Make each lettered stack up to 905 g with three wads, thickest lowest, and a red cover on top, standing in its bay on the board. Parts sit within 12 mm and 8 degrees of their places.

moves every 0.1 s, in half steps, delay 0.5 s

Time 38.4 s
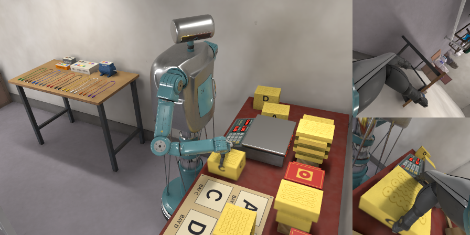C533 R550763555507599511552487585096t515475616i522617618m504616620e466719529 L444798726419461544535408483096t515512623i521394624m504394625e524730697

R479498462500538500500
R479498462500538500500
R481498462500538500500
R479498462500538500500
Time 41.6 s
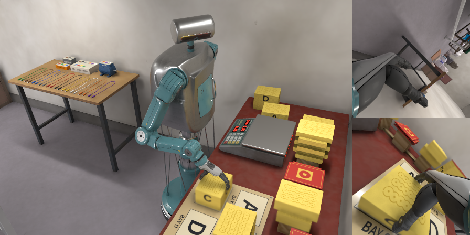C533 R529765509501600499588498453096t515474616i521618618m504617620e446723558 L444798726419461544535408483096t515512623i521394624m504394625e524730697

Rt499491491i500511489m500510491
Rt500494494i500508493m500508493
hold
hold
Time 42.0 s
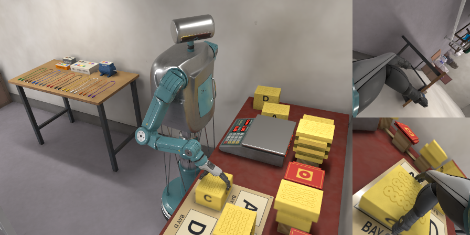C533 R529765509501600499588499453096t516472615i521620616m504619618e446723558 L444798726419461544535408483096t515512623i521394624m504394625e524730697

hold
hold
hold
R502488501
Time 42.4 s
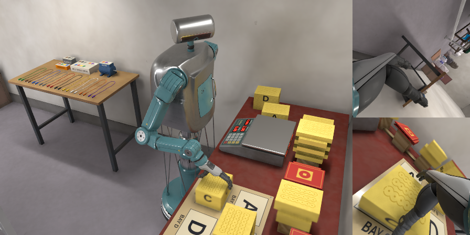C533 R529765509501600499588498453096t515464606i521630607m504629609e446723558 L444798726419461544535408483096t515512623i521394624m504394625e524730697

R503472503
R515456513500494500500e508502488
R531446527500486500500
R552454546500476500500
R571474560500468500500
R583490570500464500500
R586498574502464501500
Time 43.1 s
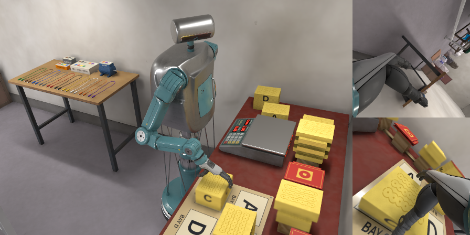C533 R529761509501600499588498453096t515463606i521630607m504630608e447723557 L444798726419461544535408483096t515512623i521394624m504394625e524730697

R586498574502464501500e571518481
R584496573500464500500e576516486
R580496572501464498500e575512488
R576498566503466499500e574510492
